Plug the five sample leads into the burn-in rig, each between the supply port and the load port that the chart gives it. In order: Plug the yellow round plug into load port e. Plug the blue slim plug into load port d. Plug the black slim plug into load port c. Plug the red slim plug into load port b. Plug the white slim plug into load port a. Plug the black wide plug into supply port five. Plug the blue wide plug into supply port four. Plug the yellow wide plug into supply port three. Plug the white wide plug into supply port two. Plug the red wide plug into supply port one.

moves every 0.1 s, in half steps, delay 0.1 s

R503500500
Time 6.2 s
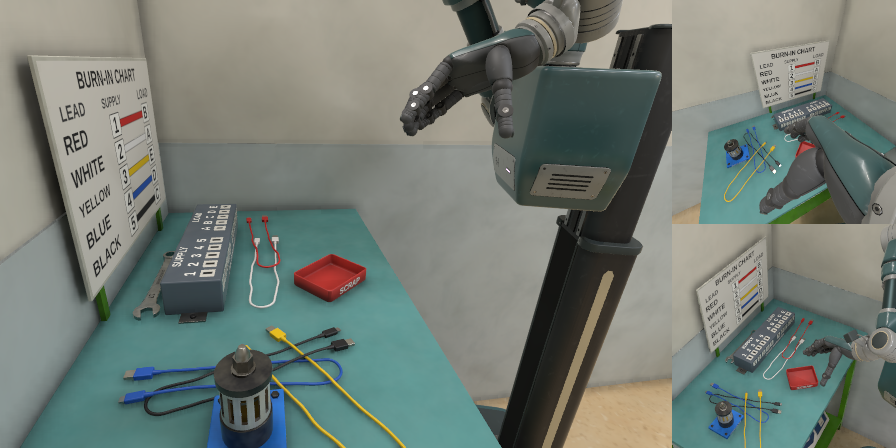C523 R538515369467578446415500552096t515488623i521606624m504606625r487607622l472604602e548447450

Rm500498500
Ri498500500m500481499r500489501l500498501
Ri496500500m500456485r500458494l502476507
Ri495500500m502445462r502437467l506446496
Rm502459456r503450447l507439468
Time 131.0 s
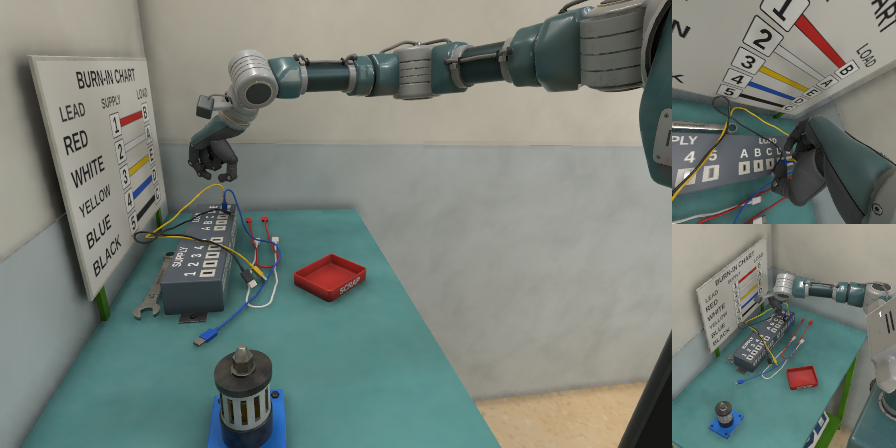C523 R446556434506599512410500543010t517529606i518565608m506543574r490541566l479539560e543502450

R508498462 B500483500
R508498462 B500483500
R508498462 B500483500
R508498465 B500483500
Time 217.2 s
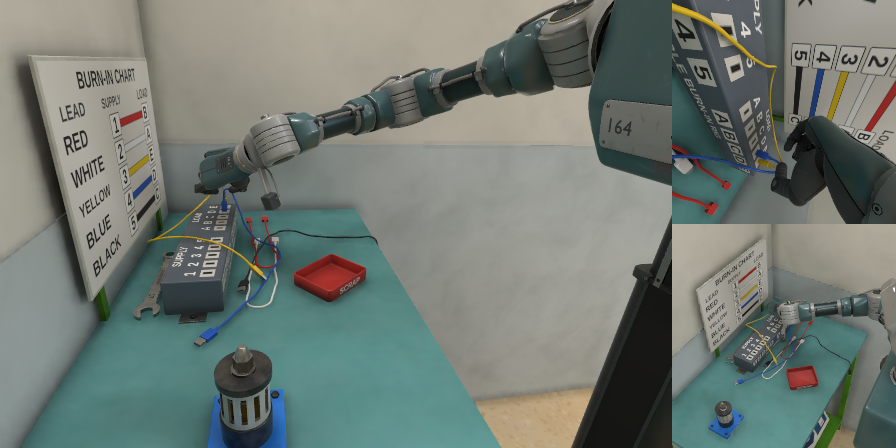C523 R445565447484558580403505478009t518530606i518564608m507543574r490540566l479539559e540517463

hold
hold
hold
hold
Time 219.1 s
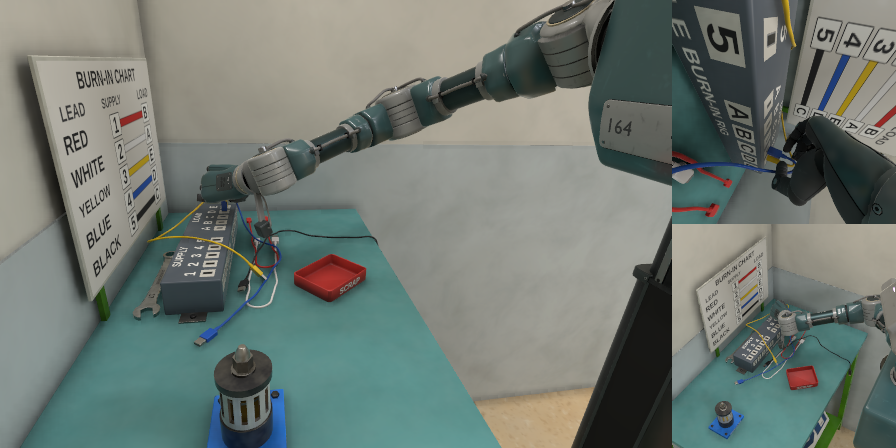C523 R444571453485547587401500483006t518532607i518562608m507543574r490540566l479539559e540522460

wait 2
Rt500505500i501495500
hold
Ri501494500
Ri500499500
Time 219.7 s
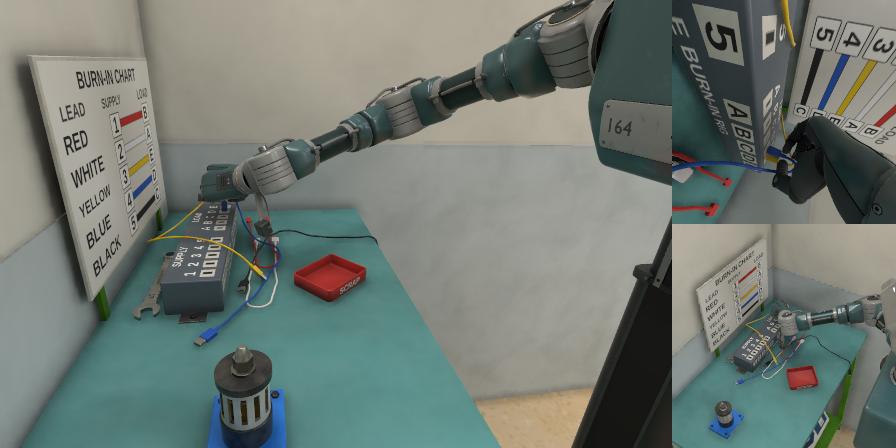C523 R444571453485547587401500483000t518536607i519558608m507543574r490540566l479539559e540522460

hold
Rt500501499
Rt500502500
Rt500503500i500500499
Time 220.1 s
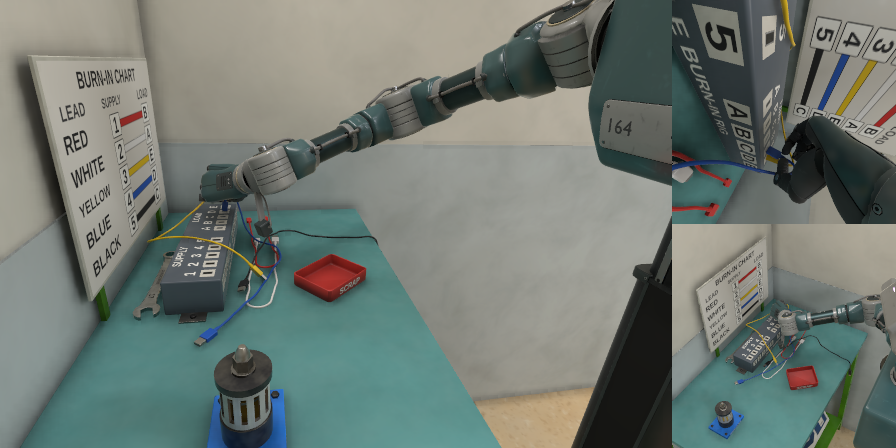C523 R444571453485547587401500483000t518537606i519558608m507543574r490540566l479539559e540522460

Rt500504500
Rt500504500
Rt500504500
Rt500504500
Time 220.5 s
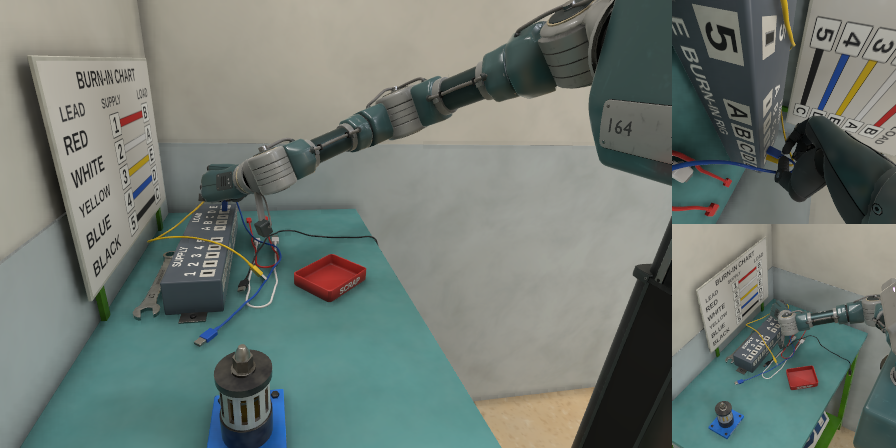C523 R444571453485547587401500483000t517540607i519559608m507543574r490540566l479539559e540522460

Rt500504500
Rt501504499
Rt501505499i500499499
Rt501504496i500495497
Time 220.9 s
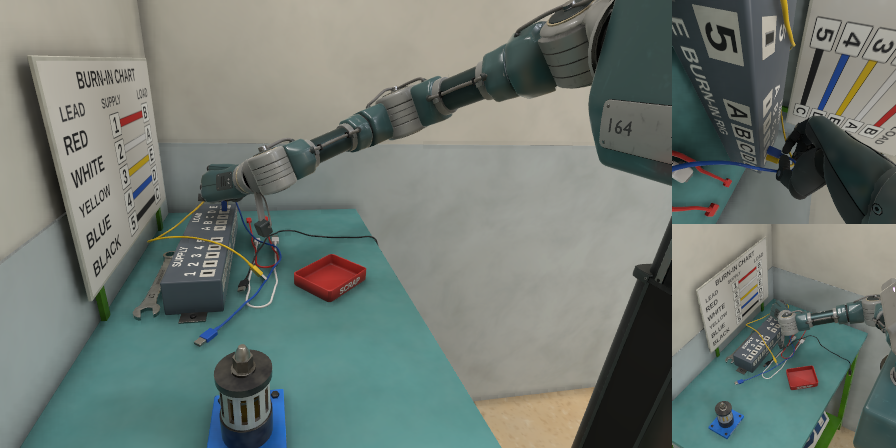C523 R444571453485547587401500483000t517543607i518560609m507543574r490540566l479539559e540522460

Rt502508494i502491495m500500497r500500497l500500498
Rt501506496i501492497l501500497
Rt501504497i501495498m500500497r500500497
R503500497m500500497r500500497l501501498
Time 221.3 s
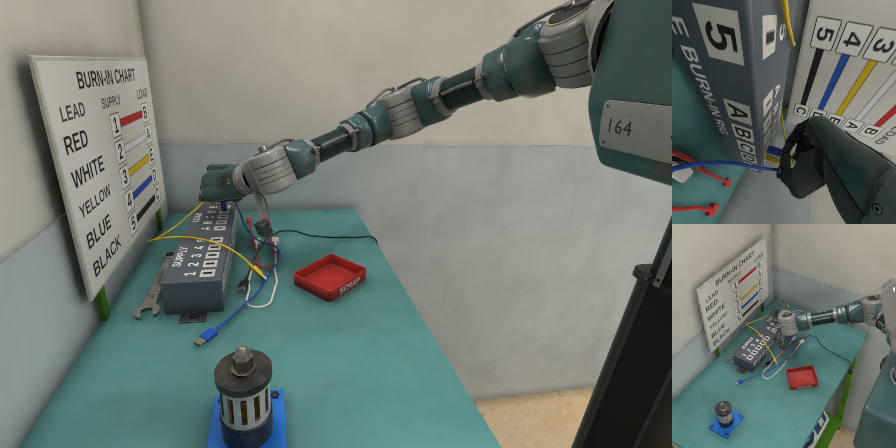C523 R444571453485547587401500483000t517545605i519557607m507543572r490540564l479539557e540522460

R501500498m500500497r500500497l500500498
R500502497m500500497l500500498
R500506497t502506497i501494497m500500497r500500497l500500498
R500508497t502508496i501492496m500500497l500501498
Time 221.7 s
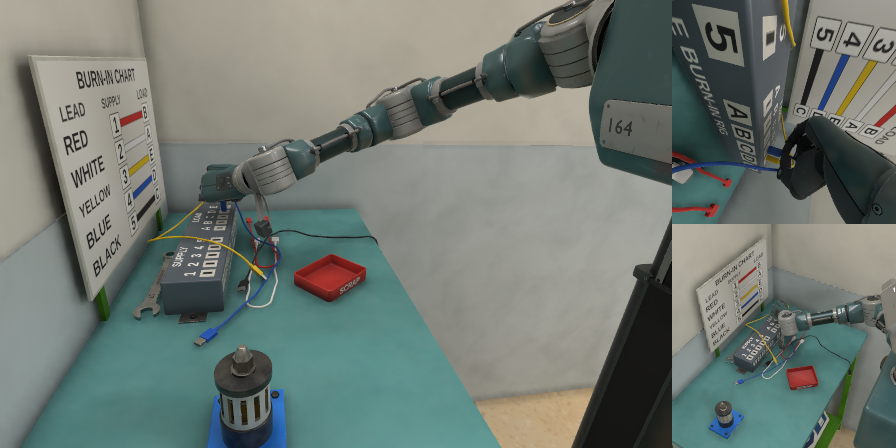C523 R444571453485547587401500483000t517544605i519558608m507543568r490540560l479540555e540522460

R503510497t502509495m500500497r500501497l500501498
R504512498t503510495i502490495m500500497l500501498
R504512498t503510494i502489494m500501498
R505514497t503511493r500501499l500501499
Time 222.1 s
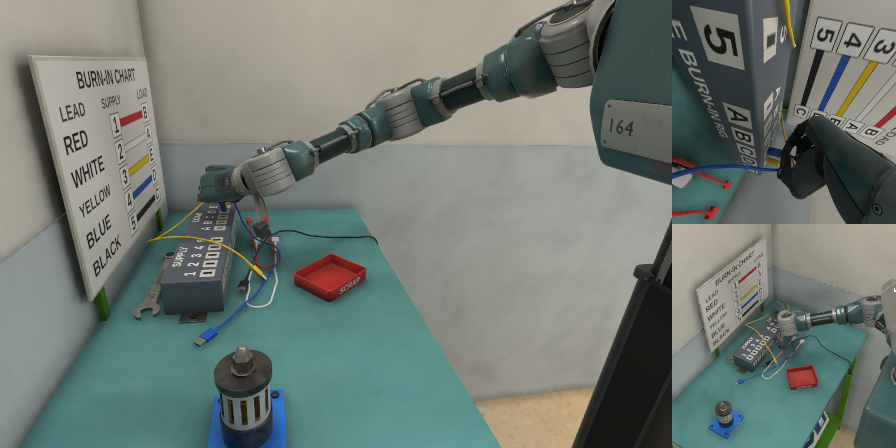C523 R443571453485547587401499483000t517545605i518558607m507543564r490541557l478541552e539522459

R505516497m500501499
R505518497r499502499
R505520497
R507524498
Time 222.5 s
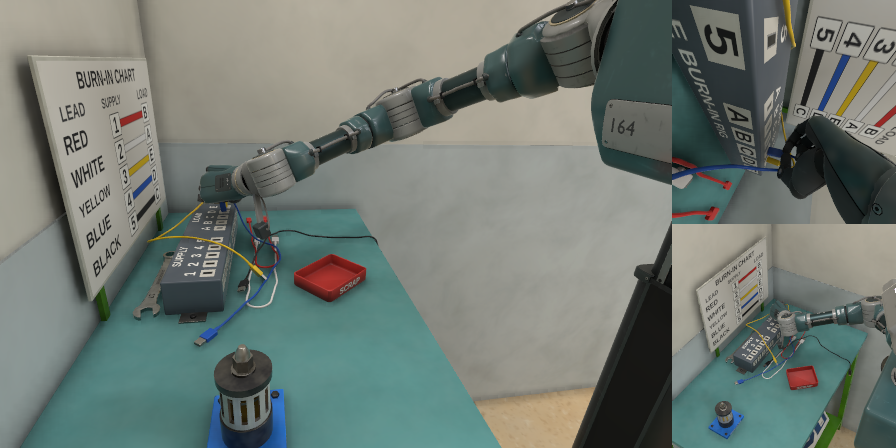C523 R443571453485547587401499484000t517545605i518558607m507545563r490542556l478542551e539522459

hold
hold
R505522497
R504516495
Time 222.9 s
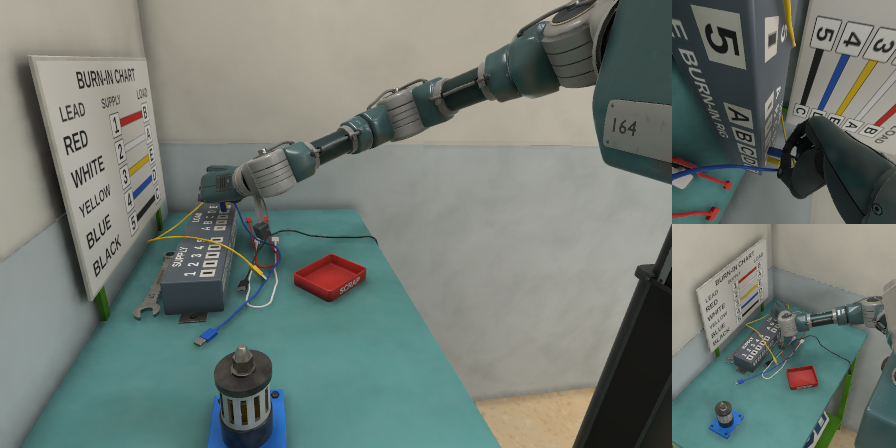C523 R443572453485547587401498484000t516545605i518558607m507545563r490543556l478542551e539523459

R503510497
R503506497
R503504497
hold
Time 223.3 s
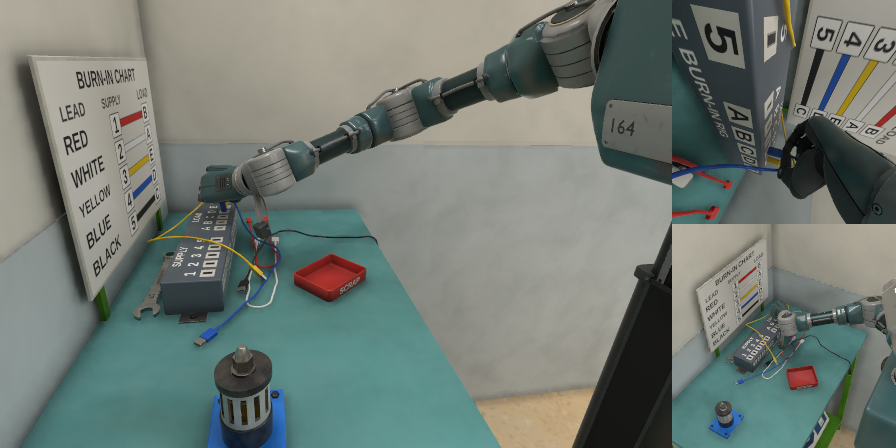C523 R443572453485547587401499483000t516545605i518557607m507545563r490543556l478542551e539522459

hold
R503502497t503509495i502490495m500500501r500500501
R503500497t502500498i501496498m500499505r500499502l500500502
R503498497t501489502i499503500m500498508r500498505l501497505
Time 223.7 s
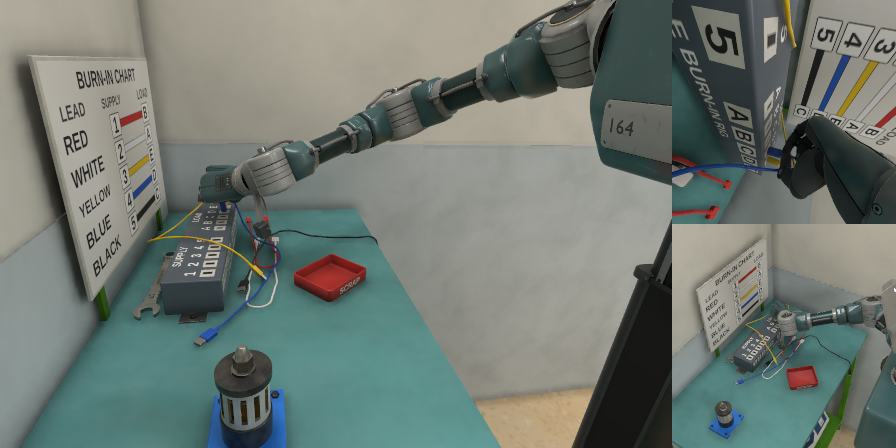C523 R443571453485547587401500483000t517544605i519557607m507544564r490542557l478542552e539522459

R503496497t501486502i499506501m499500506r500498508l501496506
R502494494t501486502i499508501m499500506l501498506
R505490488t501489501i499505501m500500505r500500504
R506486477t500497500i500501500m500500503r500500502
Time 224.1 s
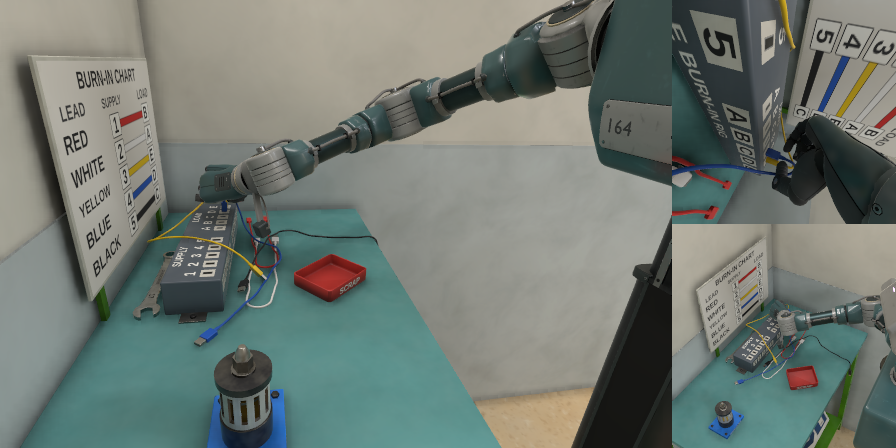C523 R443571452485547587401500483008t518530607i518564608m506543572r490540564l479539558e539522459

R508482465t500501500e490494494
R514476452t500503499
R517472449m500500501
R512480463
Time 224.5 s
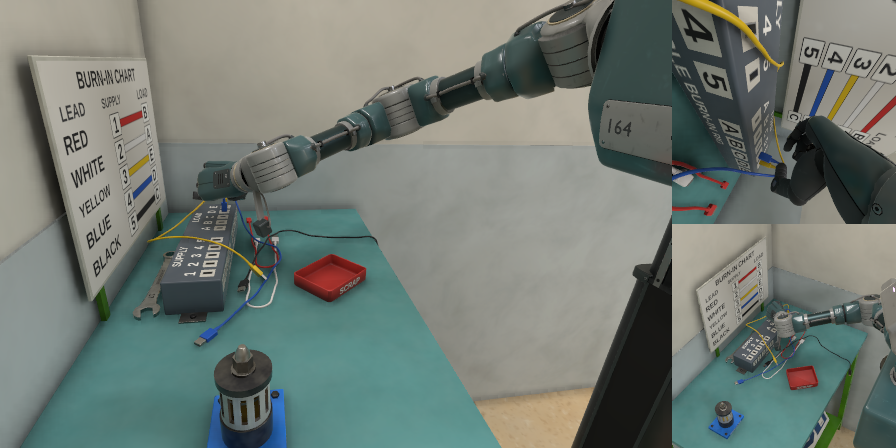C523 R445567444485547587401500483009t518530607i518564608m506543574r490540566l479539559e538521458

hold
hold
hold
hold
